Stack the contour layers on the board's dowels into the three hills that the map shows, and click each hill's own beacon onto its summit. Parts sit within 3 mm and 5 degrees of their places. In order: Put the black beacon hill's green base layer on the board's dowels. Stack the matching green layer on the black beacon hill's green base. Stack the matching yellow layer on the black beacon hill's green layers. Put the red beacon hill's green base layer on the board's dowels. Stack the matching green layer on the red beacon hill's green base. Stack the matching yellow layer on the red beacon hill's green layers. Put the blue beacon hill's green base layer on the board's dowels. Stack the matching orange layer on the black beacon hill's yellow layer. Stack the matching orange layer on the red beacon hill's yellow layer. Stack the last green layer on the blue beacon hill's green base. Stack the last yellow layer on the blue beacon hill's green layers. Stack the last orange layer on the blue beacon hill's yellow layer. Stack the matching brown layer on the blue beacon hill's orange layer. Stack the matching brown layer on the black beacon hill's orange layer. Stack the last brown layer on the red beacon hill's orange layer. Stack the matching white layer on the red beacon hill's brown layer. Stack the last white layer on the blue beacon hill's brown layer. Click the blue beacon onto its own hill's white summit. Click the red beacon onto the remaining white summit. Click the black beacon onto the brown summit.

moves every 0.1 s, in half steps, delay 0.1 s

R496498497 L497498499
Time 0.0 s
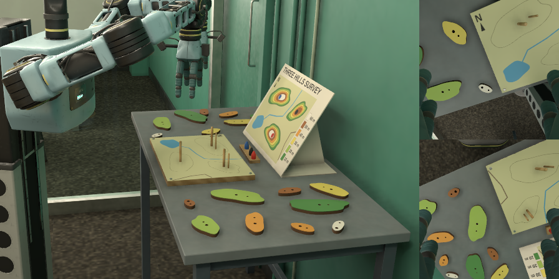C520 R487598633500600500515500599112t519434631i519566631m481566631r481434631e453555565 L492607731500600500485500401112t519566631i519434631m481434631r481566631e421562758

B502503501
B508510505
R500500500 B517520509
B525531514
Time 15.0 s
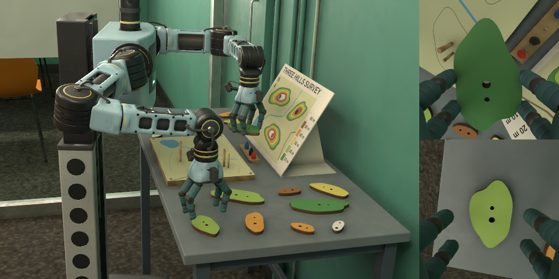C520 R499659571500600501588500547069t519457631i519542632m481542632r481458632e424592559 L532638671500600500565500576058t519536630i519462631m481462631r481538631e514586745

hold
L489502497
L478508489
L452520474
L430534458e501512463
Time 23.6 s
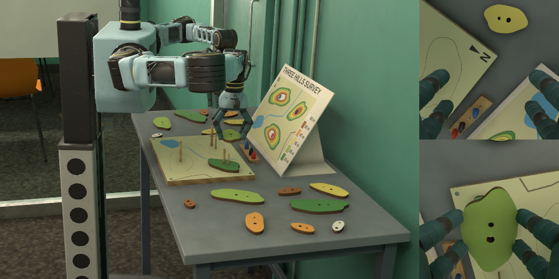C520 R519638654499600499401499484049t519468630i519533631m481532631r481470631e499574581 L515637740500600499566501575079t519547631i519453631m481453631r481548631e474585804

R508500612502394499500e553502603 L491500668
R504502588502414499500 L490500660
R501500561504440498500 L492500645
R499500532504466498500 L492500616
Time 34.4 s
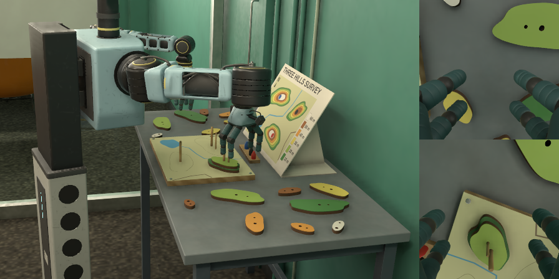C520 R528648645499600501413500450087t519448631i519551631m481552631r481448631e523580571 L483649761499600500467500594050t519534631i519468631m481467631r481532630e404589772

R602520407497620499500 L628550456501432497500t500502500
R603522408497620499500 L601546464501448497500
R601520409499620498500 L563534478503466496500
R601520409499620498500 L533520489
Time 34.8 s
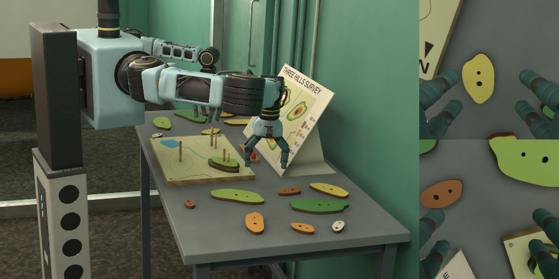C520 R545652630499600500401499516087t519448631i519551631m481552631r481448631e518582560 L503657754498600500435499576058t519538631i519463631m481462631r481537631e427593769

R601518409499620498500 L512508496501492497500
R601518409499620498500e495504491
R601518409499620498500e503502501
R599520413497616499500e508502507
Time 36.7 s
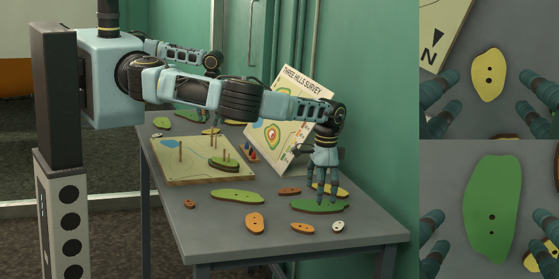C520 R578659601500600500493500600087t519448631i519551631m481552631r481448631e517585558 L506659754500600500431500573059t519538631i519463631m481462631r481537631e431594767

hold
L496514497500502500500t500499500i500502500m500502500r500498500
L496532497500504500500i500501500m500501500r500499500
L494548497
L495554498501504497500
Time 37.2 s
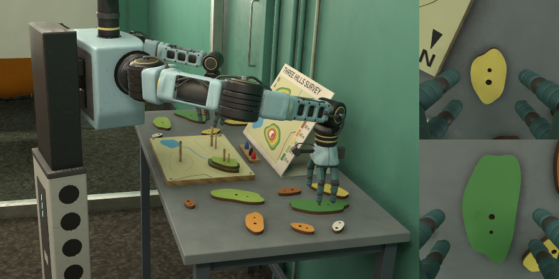C520 R578659601500600500493500600087t519448631i519551631m481552631r481448631e517585558 L506661753499600500432500573057t519537631i519464631m481463631r481536631e431595767

L496548497
L497538499
hold
L497510499500500500500
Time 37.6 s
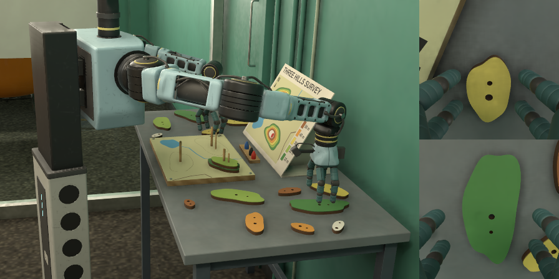C520 R578659601500600500493500600087t519448631i519551631m481552631r481448631e517585558 L506669753500600500433500574057t519537631i519464631m481463631r481536631e431598766

hold
hold
hold
Lt500488500i500512500m500512500r500488500
hold
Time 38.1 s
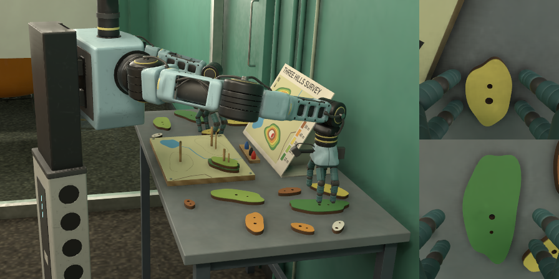C520 R578659601500600500493500600087t519448631i519551631m481552631r481448631e517585558 L506670753500600500433500574057t519537631i519464631m481463631r481536631e432599766

Lt500488500i500512500m500512500r500488500
Lt500488500i500511500m500512500r500489500
L498504501t500490497i500516496m500516496r500485496
Lt500480492i500532487m500532487r500470487
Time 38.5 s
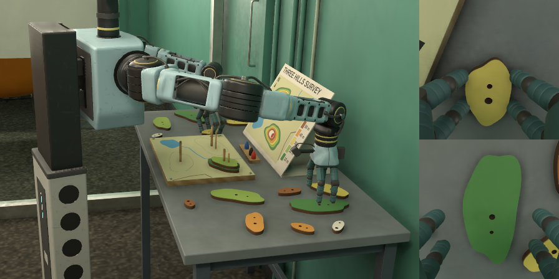C520 R578659601500600500493500600087t519448631i519551631m481552631r481448631e517585558 L505669753500600500433500574039t519527632i519472632m481472632r481527632e432599766

Lt500473487i500543477m500543477r500459478
R496498502 Lm500542478
Lt499474489i500541478
Li500541479
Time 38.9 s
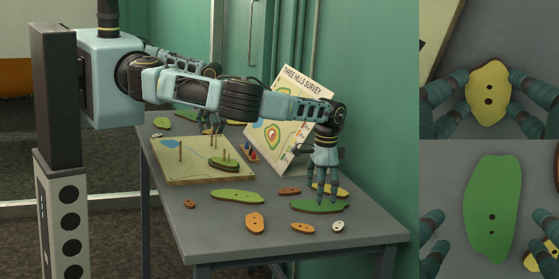C520 R578659601500600500493500600087t519448631i519551631m481552631r481448631e517585558 L506670753500600500433500574036t519526630i519473631m481473631r481525631e431599766

L496498502
L496486502
L496462500
L498428496500498500500
L499400480500490500500e501462506
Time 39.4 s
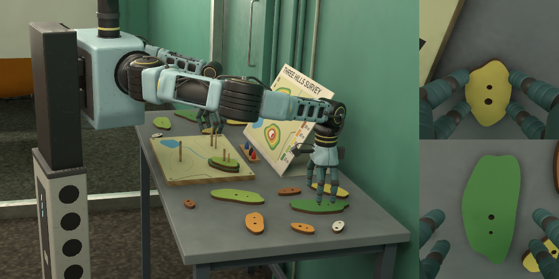C520 R578659601500600500493500600087t519448631i519551631m481552631r481448631e517585558 L506668753500600500433500574036t518526630i519474631m481473631r481525631e431598766

L502384458500478500500e513456502
L508390426500460500500
L513410393498442501500
L515438367498428501500
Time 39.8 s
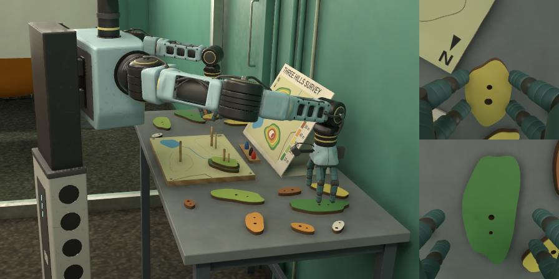C520 R578659601500600500493500600087t519448631i519551631m481552631r481448631e517585558 L506651748501600501426500567036t518526630i519474631m481473631r481525631e432592767

L515464354498420501500
L514486349498418501500
L515500347498416501500e580504450
L515506347498416501500t500475490i500541478
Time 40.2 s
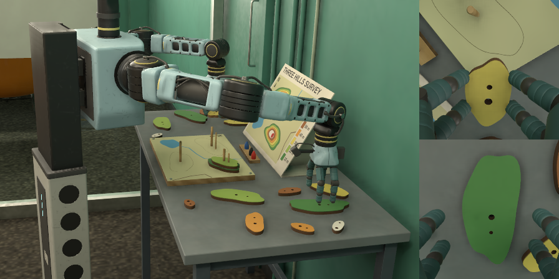C520 R578659601500600500493500600087t519448631i519551631m481552631r481448631e517585558 L509644726500600501405500531036t518526630i519474631m481473631r481525631e442591762

L515508347500416500500
L513510347500416500500
L513510347499416498500
L515510347499416498500
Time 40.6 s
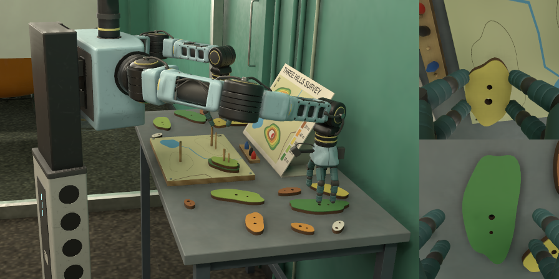C520 R578659601500600500493500600087t519448631i519551631m481552631r481448631e517585558 L512645701499600501401499484036t519526630i519474631m481473631r481525631e455592752

L515510347498416496500
L515510354499420498500e560510395
L513510368499426498500
L509508395499442498500
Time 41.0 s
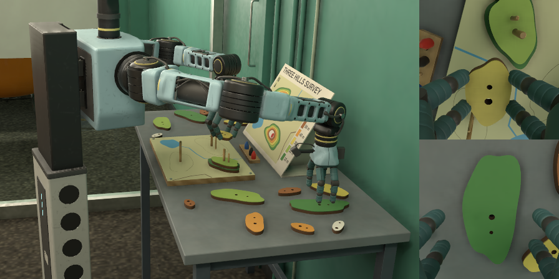C520 R578659601500600500493500600087t519448631i519551631m481552631r481448631e517585558 L515647676499600501419500441036t519526630i519474631m481473631r481525631e467595735

L504506427498460496500
L502502461498478496500
hold
hold
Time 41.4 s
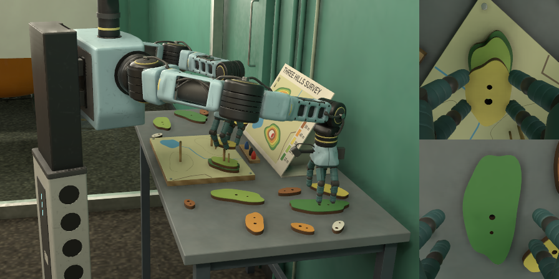C520 R578659601500600500493500600087t519448631i519551631m481552631r481448631e517585558 L516648662499600501438500422036t519526630i519474631m481473631r481525631e472596724

hold
L497500499
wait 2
L497502499502496499500
L497504499504494500500
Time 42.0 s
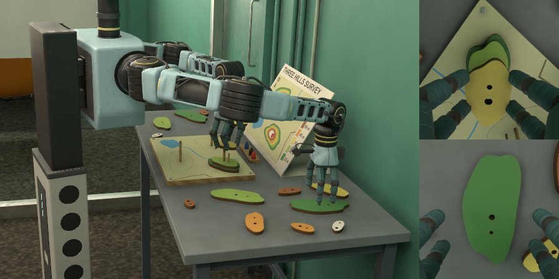C520 R578659601500600500493500600087t519448631i519551631m481552631r481448631e517585558 L516648661500600500439500421036t519526630i519474631m481473631r481525631e472596723

L499508498
L497510499506498499500
L498510501
L496510502
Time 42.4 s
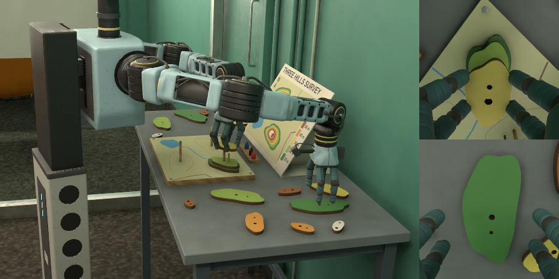C520 R578659601500600500493500600087t519448631i519551631m481552631r481448631e517585558 L516649661500600503441502419036t519526630i519474631m481473631r481525631e472596722

L498510501t500475491r500460478
L497508499
L497506499
hold
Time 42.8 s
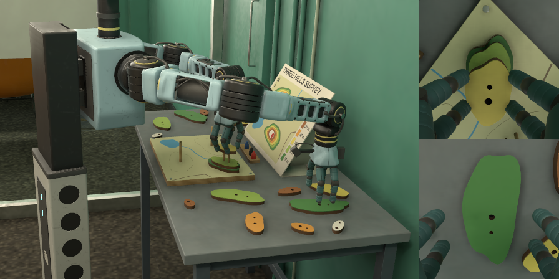C520 R578659601500600500493500600087t519448631i519551631m481552631r481448631e517585558 L516651661500600504441503420036t519526630i519474631m481473631r481525631e472596722

hold
hold
L496508502
L496516502
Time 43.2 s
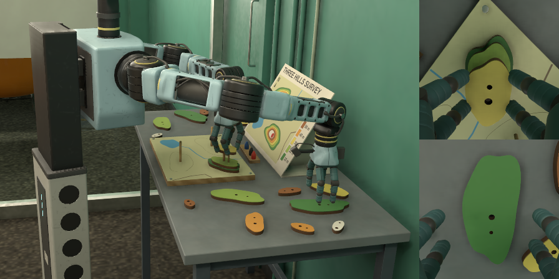C520 R578659601500600500493500600087t519448631i519551631m481552631r481448631e517585558 L516652661500600504441503420036t519526630i519474631m481473631r481525631e472597722

L496526502
L498528501
L498532501
L498532501
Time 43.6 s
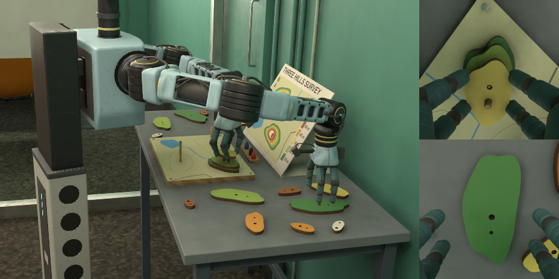C520 R578659601500600500493500600087t519448631i519551631m481552631r481448631e517585558 L516656661500600504441503420036t519526630i519474631m481473631r481525631e472598721

L496526502
L496518502
L497510499
hold
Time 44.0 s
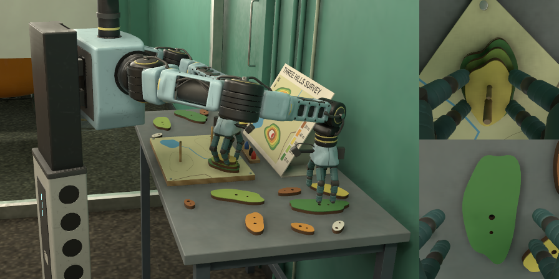C520 R578659601500600500493500600087t519448631i519551631m481552631r481448631e517585558 L516660661500600504441503420036t519526630i519474631m481473631r481525631e472601721

hold
hold
R496514500500502500500
R494532501500504500500 Lt499476492m500542477
R494548501500506500500
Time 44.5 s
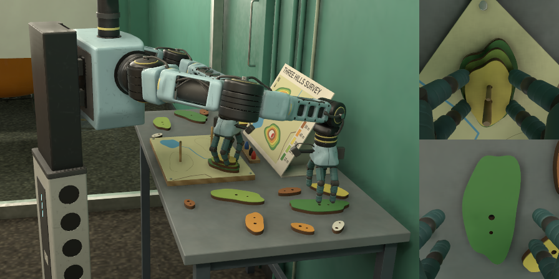C520 R578659601500600500493500600087t519448631i519551631m481552631r481448631e517585558 L516660661500600504441503420036t519526630i519474631m481473631r481525631e472601721

R494554501
R496546502
R496536502
R497520499
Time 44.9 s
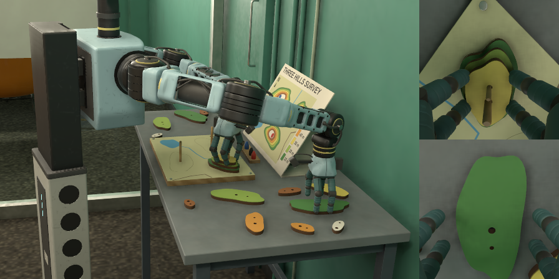C520 R577667601499600500495500600087t519448631i519551631m481552631r481448631e518587560 L516660661500600504441503420036t519526630i519474631m481473631r481525631e472601721

hold
hold
Rm500499500r500501500
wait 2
Rt500512500i500489500m500489500r500512500 L498502501498500501500t500487497i500523492m500523492r500478492
Rm500488500 L498500501496500500500t500501500i500501500m500501500r500501500
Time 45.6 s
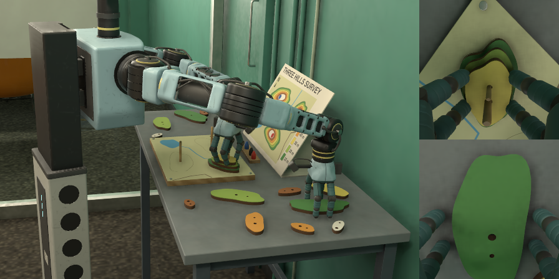C520 R577670601500600500495500600087t519448631i519552631m481552631r481448631e518588560 L516660661500600504441503419036t519526630i519474631m481473631r481525631e472601721

Rt500512500i500488500m500488500r500512500 L496500502494500501500t500502500i500498500m500498500r500502500
R498500501t500511500i500489500m500488500r500512500 L496500502494500501500t500504500i500496500m500496500r500504500
R498490501t500506500i500492500m500492500r500508500 Lt500507500i500492500m500492500r500508500
R496476502t500517498i500474497m500474497r500525497 L498496501t500508501i500492500r500509500
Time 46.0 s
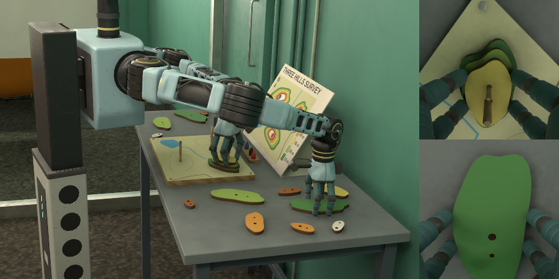C520 R577670601500600500496500600069t519458631i519544631m481543631r481458631e518588560 L516660661500600501441501419042t519529630i519470631m481470631r481528631e471601722

R489442506500498500500t500528494i500457489m500458489r500540489 L498486501t500505501i500495500m500496500r500506500
R480410513500492500500t500531493i500453486m500453486r500544487 L496470502r500502500e504482503
R453388532500480500500i500453486 L496442500e507470501
R425384551500466500500 L496418502e506460506
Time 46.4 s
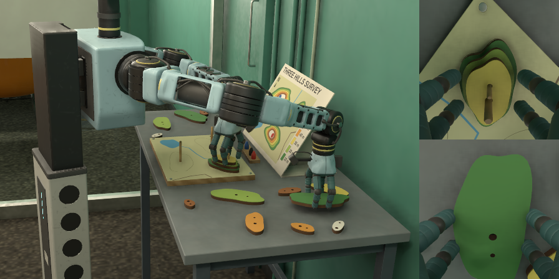C520 R576663602500600500494500600066t519460631i519543631m481542631r481461631e516586558 L517659661499600500441500419056t519536631i519464631m481464631r481535631e471601723

R397398571500452500500 L494414506e506462506
R377422584498444501500 L489430517500502500500e500472516
R366452592498438501500 L475456543500508500500e487484543
R361476597499436503500e507488510 L464478572500512500500e471494572
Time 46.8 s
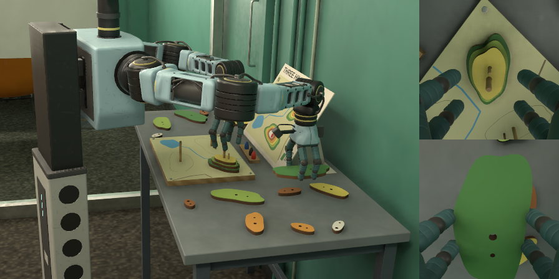C520 R563646612501600500472500596066t519460631i519543631m481542631r481461631e513582553 L516646661500600500441500420056t519536631i519464631m481464631r481535631e472595724

R360492598499434503500e516490521 L446492606500518500500e450502602
R360498598499434503500e525488534 L433498629500522500500e430500619
R359500596501432502500e533488548 L425500643501526502500
R359502596502434504500 L423500648501528502500
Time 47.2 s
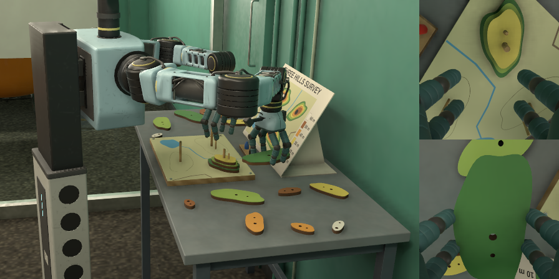C520 R541644627501600499440501580066t519460631i519543631m481542631r481461631e515581556 L509644676501600500434500425056t519536631i519464631m481464631r481535631e465594739

R358504595502434504500 L423500648501528502500
R359504596500434504500 L422500651501526502500
R357504597499434503500 L422502651502526504500
R357504597501434502500 L420502652502526504500
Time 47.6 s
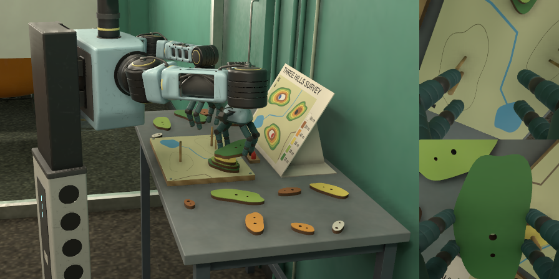C520 R519644643501600500415501553066t519460631i519543631m481542631r481461631e522579567 L497643700501600499423501436056t519536631i519464631m481464631r481535631e447594758

R356504595501434502500e535490649 L421506649502528504500e351480562
R360504594501434502500 L421512649501528502500
R369504586501438502500 L423522648501528502500
R386504575501446502500 L423532648501526502500
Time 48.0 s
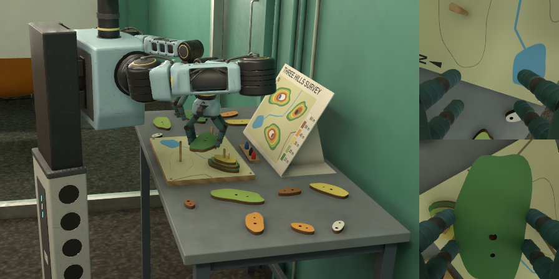C520 R497645659501600499402501519066t519460631i519543631m481542631r481461631e528577591 L485644724501600499414500448056t519536631i519464631m481464631r481535631e423592770

R416502554502460504500 L423538648501526502500
R446500534502474504500 L423540648503526501500
R472500515 L424542645503526501500
L425542643503526501500
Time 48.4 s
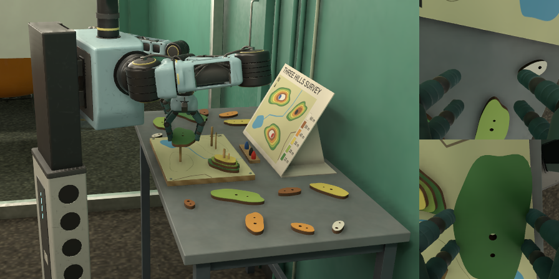C520 R482645669501600499400501494066t519460631i519543631m481542631r481461631e528578609 L473650749500600499408500462056t519536631i519464631m481464631r481535631e400590771

L430540633503524501500
L438536617503522501500
L453526586503516501500
L470516555503510501500
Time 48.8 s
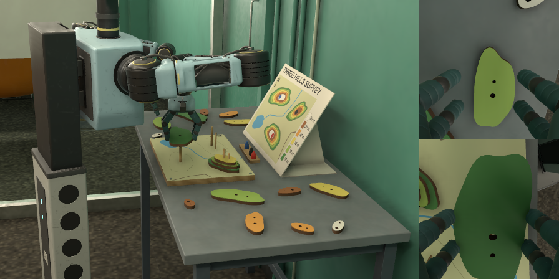C520 R481645670500600500400500492066t519460631i519543631m481542631r481461631e528578611 L462657771500600499403500475056t519536631i519464631m481464631r481535631e387588769

hold
L495502507
hold
hold
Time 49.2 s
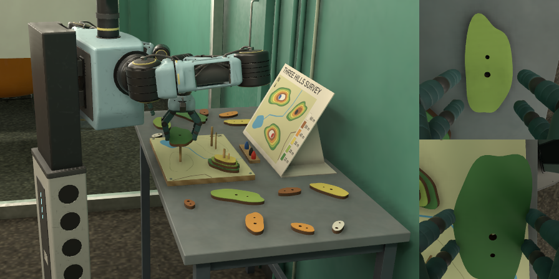C520 R481645670500600500400500492066t519460631i519543631m481542631r481461631e528578611 L458659778500600500402500480056t519536631i519464631m481464631r481535631e384587768

hold
hold
hold
R500500496 L502498495
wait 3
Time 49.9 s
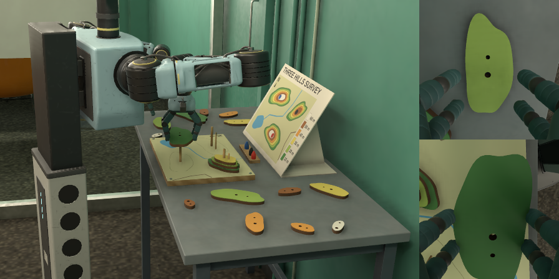C520 R481646670500600500400500492066t519460631i519543631m481542631r481461631e528578611 L458659778500600500402500479056t519536631i519464631m481464631r481535631e384587768

hold
R501502497 Lt500511500i500490500m500489500r500511500
R504504498502498499500
R504508498 Li500491500
R501508497
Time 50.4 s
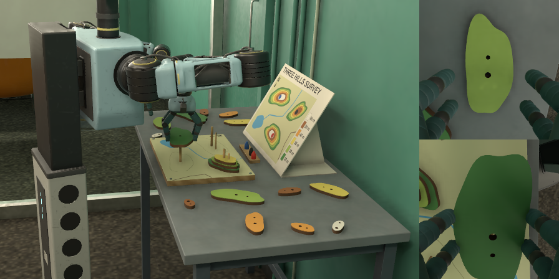C520 R481646670500600500400500491066t519460631i519543631m481542631r481461631e528578610 L458659778500600500402500479073t519545631i519456631m481456632r481544631e384587768

R498510496
R498510496
R499510498
R499508498
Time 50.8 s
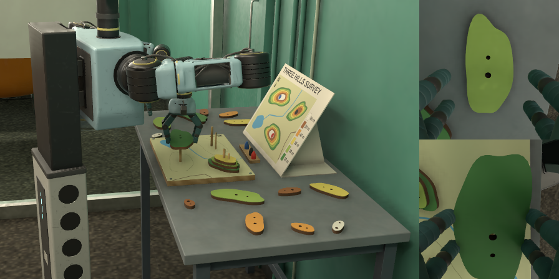C520 R481648670500600500400500491066t519460631i519543631m481542631r481461631e528579610 L458659778500600500402500479077t519547631i519454631m481454632r481546631e384587768

R499506498
hold
hold
hold
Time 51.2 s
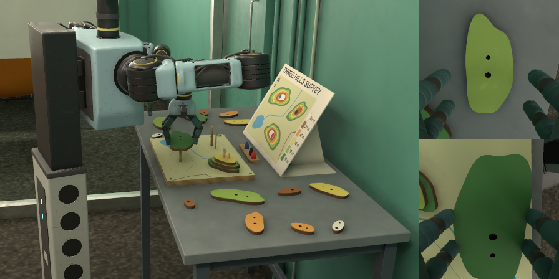C520 R481649670500600500400500491066t519460631i519543631m481542631r481461631e528580611 L458659778500600500402500479077t519547631i519454631m481454632r481546631e384587768

R498508496
R498516496
R498528496
R501532497
R501536497
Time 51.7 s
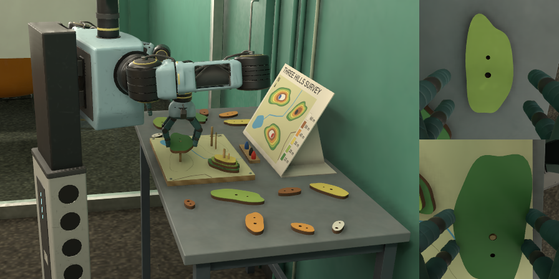C520 R481651670500600500400500491066t519460631i519543631m481542631r481461631e528581611 L458659778500600500402500479077t519547631i519454631m481454632r481546631e384587768

R501538497
R499538498e501514506
R499540498e498512505
R498540496i501453485m501454485r501543486
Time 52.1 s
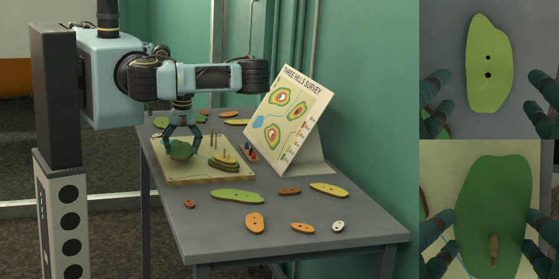C520 R481657670500600500400500491066t519460631i519543631m481542631r481461631e528584612 L458659778500600500402500479077t519547631i519454631m481454632r481546631e384587768

R498538496
R499530498i501453485m501454485r501543486
R499522498i501453485m501454485r501543486
Ri501453486m501454486r501543487
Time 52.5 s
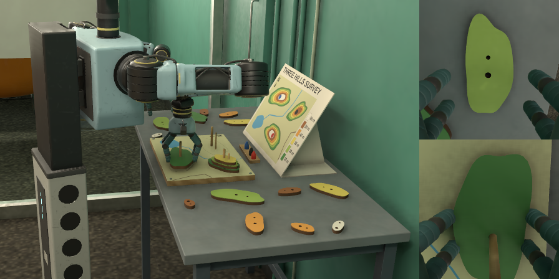C520 R481664670500600500400500491066t519460631i519543631m481542631r481461631e527587613 L458659778500600500402500479077t519547631i519454631m481454632r481546631e384587768

Ri501453486m501454486r501543487
Ri501454486m501454485r501543486
Ri501454486m501454485r501543486
Ri501454486m501454485r501543486
Ri501454486m501454485r501543486
Ri501454486m501454485r501543486 L500506496
Ri501454486m501454485r501543486 L499520494
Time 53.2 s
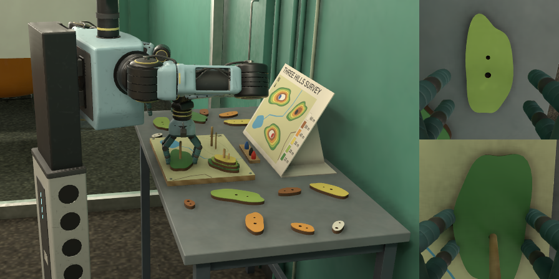C520 R481665670500600501400500491066t519460631i519543631m481542631r481461631e527588613 L458659778500600500402500479077t519547631i519454631m481454632r481546631e385587768

Ri501454486m501454485r501543486 L501538493
Ri501454486m501454485r501543486 L501550493
Ri501454486m501454485r501543486 L499550494
Ri501454486m501454485r501543486 L500540496
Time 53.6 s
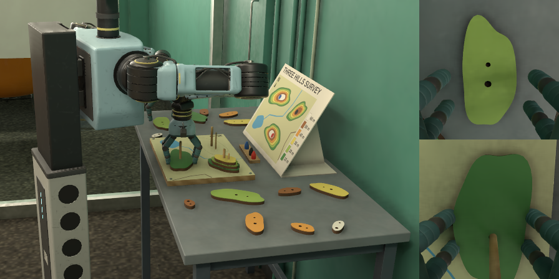C520 R481665670500600501400500491066t519460631i519543631m481542631r481461631e527588613 L459665777500600500402500479077t519547631i519454631m481454632r481546631e386588768

Ri501454486m501454485r501543486 L498528496
Ri501454486m501454485r501543486
Ri501454486m501454485r501543486
Ri501454486m501454485r501543486
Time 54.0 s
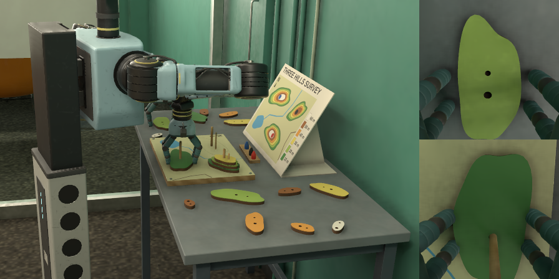C520 R481665670500600501400500491066t519460631i519543631m481542631r481461631e527588613 L459670777500600500402500479077t519547631i519454631m481454631r481546631e387589769

Ri502454486m501454485r502543486
Ri502454486m502454485r502543486
Rt499523496i501464492m501464492r501533492 Lt500495500i500505500m500505500r500494500
Rt500508499i500487499m500487499r500512499 Lt500489500i500511500m500511500r500488500
Rt500499500i500501500m500501500r500499500 Lt500489500i500511500r500488500
Rt500497500i500503500m500503500r500497500 Lt500488500i500512500m500511500r500488500
Rt500495500i500505500m500505500r500495500 L499500498t500489500i500512500m500499500r500501500
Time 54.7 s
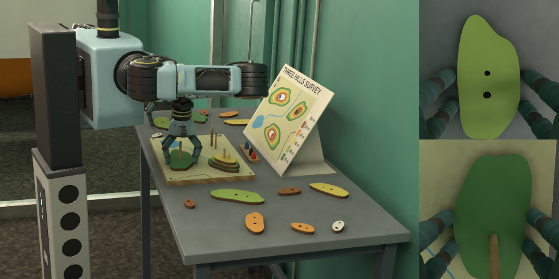C520 R481665670500600501400500491069t519459630i519544631m481543631r481459631e527588613 L459670777500600500402500479063t519539631i519460631m481460631r481538631e387589769

Rt500490500i500509500m500509500r500490500 L499490498t500491499i500516498m500516498r500484498
R501498497i500510500r500489500 L499476498t500481496i500533492m500534492r500466491
R501488497t500496501i500509500m500505500r500490500 L501442493500504500500t500472491i500546483m500547483r500454482
R498472496i500503500m500501500r500495500 L501412486500510500500i500545483
